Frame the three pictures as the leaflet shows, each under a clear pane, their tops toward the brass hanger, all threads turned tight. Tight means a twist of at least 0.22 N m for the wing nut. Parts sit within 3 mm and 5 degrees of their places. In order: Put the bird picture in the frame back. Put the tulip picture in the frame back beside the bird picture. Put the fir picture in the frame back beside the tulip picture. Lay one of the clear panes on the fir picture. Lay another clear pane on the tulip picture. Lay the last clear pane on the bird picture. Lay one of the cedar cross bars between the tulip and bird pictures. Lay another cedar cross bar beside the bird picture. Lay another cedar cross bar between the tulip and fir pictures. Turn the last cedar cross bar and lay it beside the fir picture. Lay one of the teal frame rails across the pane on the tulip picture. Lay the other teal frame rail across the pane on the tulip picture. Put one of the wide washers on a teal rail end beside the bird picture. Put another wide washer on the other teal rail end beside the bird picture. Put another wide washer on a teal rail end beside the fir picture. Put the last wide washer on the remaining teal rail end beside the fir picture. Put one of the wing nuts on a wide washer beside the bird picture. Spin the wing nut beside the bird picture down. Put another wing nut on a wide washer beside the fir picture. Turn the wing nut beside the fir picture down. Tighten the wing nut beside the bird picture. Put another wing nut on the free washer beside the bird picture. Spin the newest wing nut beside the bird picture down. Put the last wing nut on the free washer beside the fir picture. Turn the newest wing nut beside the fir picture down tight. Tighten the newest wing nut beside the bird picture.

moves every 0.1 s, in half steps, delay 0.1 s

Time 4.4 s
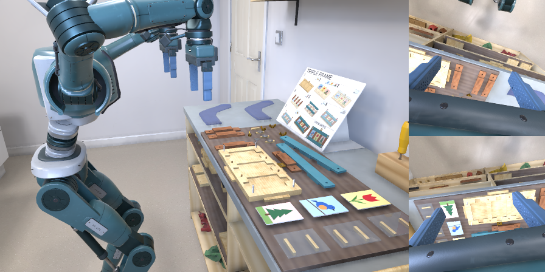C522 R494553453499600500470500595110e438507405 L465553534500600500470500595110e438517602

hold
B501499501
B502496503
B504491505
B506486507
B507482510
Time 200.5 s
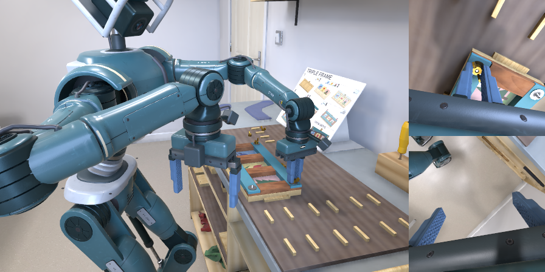C522 R496587380499600500589501455110e438547335 L560620450499600500407499462015e528547516

L500502503500528500500
L500502503500512500500
hold
hold
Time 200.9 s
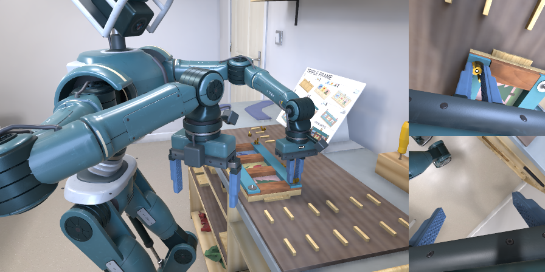C522 R496587380499600500589501455110e438547335 L560620450499600499404499473015e528548516

L501502501500504500517
hold
hold
L500500500
hold
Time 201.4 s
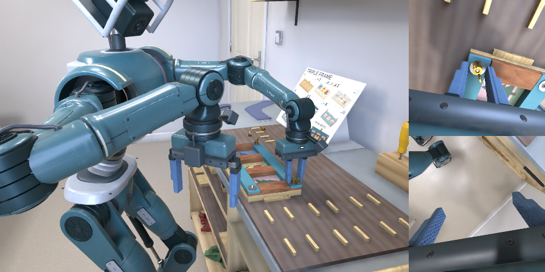C522 R496587380499600500589501455110e438547335 L560620450499600499403499474032e528548517

hold
hold
hold
L500482500
L499466501
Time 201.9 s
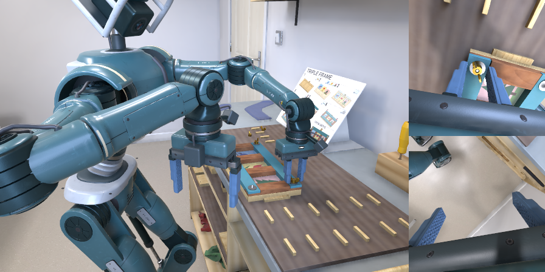C522 R496587380499600500589501455110e438547335 L560619450499600499403499475032e528547517

L498462507500494500500
L496468514500488500504
L494480527500478500500
L491494541501468501500
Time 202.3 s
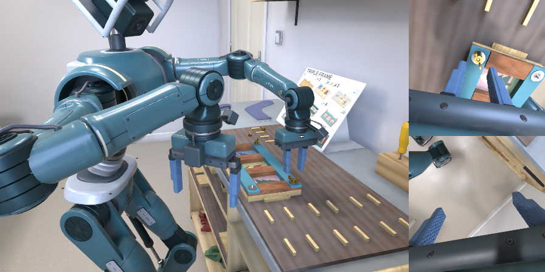C522 R496587380499600500589501455110e438547335 L559612453500600499406500466036e528543521

L490500546501464501500
L492502548500464500500e499484547
L492502548500462500500
L492500548500462500500
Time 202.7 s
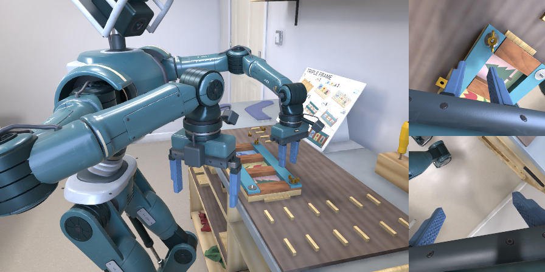C522 R496587380499600500589501455110e438547335 L557612464500600500420500441036e527540532

L492500548500462500500
L490500546500462500500
L489500548501464501500
L490500549501464501500
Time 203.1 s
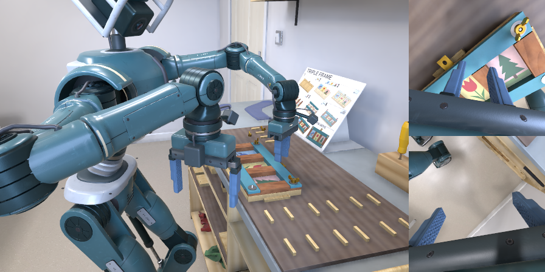C522 R496587380499600500589501455110e438547335 L555612474500600500440500420036e526538542

L490500549499462501500
L492500548499462501500
L492500548501462501500
L490500546501464501500
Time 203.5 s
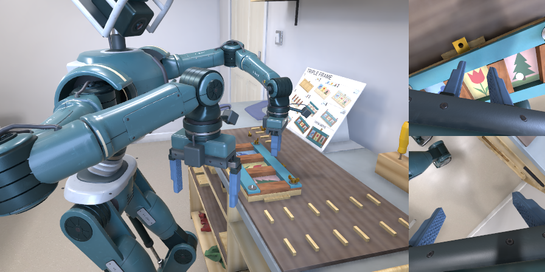C522 R496587380499600500589501455110e438547335 L553612485499600500465499406036e523537552

L490500546500464500500
L492502548500462500500
L492502548500462500500
L490500546500464500500
